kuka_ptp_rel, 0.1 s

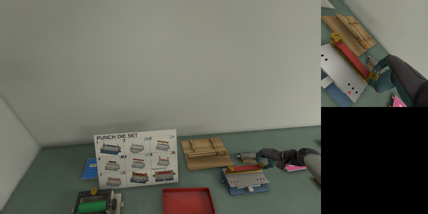R joints 94 77 63 75 -34 45 -63, 434 -443 104, 0 0 -100, 96 27 0, 19, tips 20 29 124, 17 65 125, 5 61 124, -10 43 56, -22 42 51. Torso joints 766. Base. Camera 28 140 846, 79 -8 -61, -10 -100 0

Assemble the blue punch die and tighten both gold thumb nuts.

PTP_REL {A1 0.06, A2 -0.35, A3 -0.30, A4 0.52, A5 -0.02, A6 -0.92, A7 0.80}
GRIP(4.2)
SET_thumb({thumb_x -1.1, thumb_y 0.2, thumb_z 0.6})
